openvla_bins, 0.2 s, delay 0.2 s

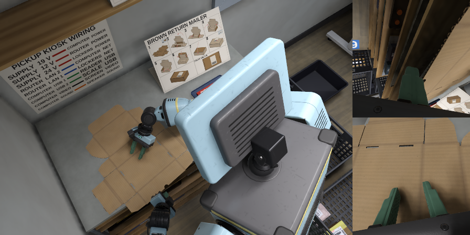R -188 172 1412, -33 85 40, -83 -47 31, 40. L -48 347 1335, 7 -22 97, -60 -79 -13, 0. Base. Camera 2134, -6 -47 -88

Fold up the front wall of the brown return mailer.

128 128 128 128 128 128 92 123 120 124 128 128 128 1 128 128 128
